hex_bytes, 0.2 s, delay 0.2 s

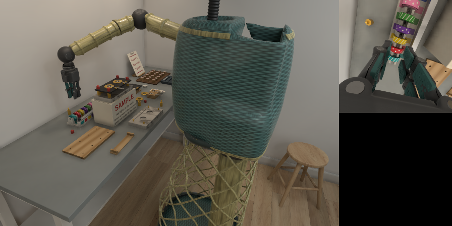R -545 557 1204, 0 100 0, 94 0 -34, 26. Base. Camera 1575, 1 49 87, 100 -2 0

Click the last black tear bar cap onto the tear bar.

800800800800800800C57800800800
